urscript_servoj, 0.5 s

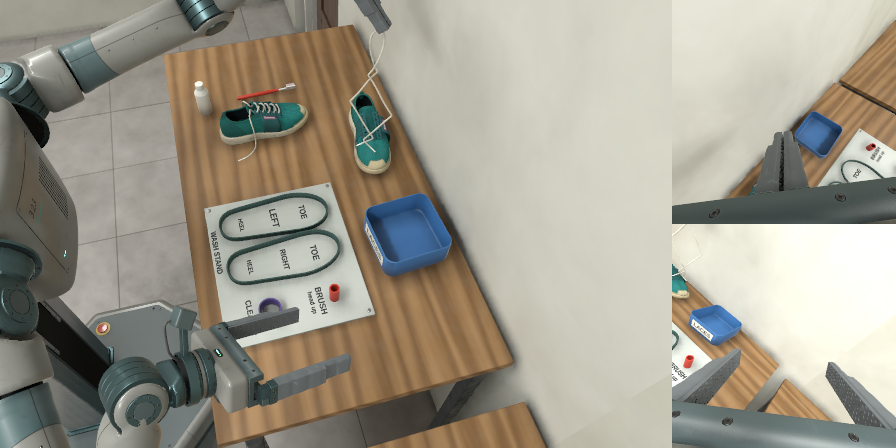R joints 17 62 22 144 -116 80 5, 534 -388 375, 90 20 -37, 36 -83 43, 128. L joints 92 22 -37 69 -112 99 -2, 806 161 489, 49 -42 -76, -64 -76 0, 2. Torso joints 704. Base. Camera 482 -684 1114, 15 54 -83, 97 -26 1
servoj([0.3050, 1.0883, 0.3831, 2.5138, -2.0281, 1.3927, 0.0828]) # right
rq_move(0) # right
servoj([1.6082, 0.3837, -0.6468, 1.2047, -1.9470, 1.7365, -0.0383]) # left
rq_move(251) # left
set_torso([0.704])
set_base([0.000, 0.000, 0.0000])

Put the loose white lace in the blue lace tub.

servoj([1.6300, 0.2622, -0.6704, 1.1396, -2.0066, 1.7049, 0.0014]) # left
rq_move(250) # left
set_base([0.000, 0.000, 0.0001])
